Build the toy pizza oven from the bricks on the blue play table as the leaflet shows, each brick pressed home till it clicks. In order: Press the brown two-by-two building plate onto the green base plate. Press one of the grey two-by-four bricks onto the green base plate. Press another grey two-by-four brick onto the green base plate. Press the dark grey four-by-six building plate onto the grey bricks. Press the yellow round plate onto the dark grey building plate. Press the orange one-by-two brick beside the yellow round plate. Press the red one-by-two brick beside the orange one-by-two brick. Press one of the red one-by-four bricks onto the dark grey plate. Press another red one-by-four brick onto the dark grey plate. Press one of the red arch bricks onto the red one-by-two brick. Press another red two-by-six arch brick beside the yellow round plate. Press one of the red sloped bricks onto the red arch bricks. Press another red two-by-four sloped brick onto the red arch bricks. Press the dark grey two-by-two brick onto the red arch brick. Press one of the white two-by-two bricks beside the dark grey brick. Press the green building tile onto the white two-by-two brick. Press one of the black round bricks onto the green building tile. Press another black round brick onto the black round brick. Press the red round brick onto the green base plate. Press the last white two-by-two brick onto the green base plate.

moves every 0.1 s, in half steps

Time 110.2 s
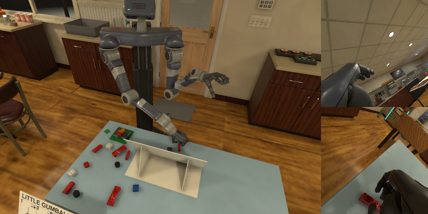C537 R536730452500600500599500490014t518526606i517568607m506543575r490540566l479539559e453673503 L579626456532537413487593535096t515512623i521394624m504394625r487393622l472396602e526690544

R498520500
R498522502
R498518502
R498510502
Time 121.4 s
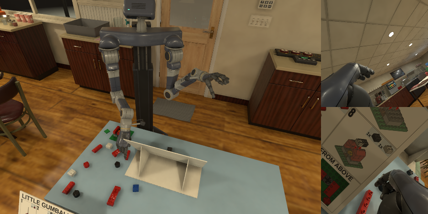C537 R453726432500600500485500401052t515501624i515592626m506543574r490540566l479539559e425689529 L579626456532538413487593535096t515512623i521394624m504394625r487393622l472396602e526690544

hold
hold
hold
R498514500500502500500
R500530500
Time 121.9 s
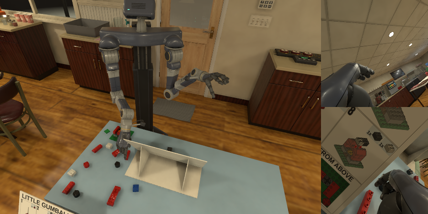C537 R453727432500600500484500401052t515501624i515592626m506543574r490540566l479539559e425689529 L579626456532537413487593535096t515512623i521394624m504394625r487393622l472396602e526690544

R500534502
R498530502
R498518502
R498506502500500500500
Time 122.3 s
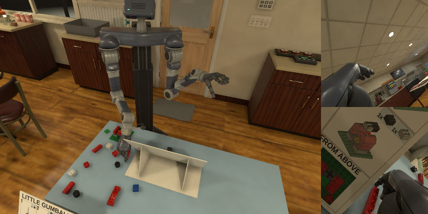C537 R453734432500600500484500401052t515501624i515592626m506543574r490540566l479539559e424690530 L579626456532538413487593535096t515512623i521394624m504394625r487393622l472396602e526690544

hold
Rt500505500i500498499
Rt500513500i500490499
Ri500489500
Rt500503500i500498500
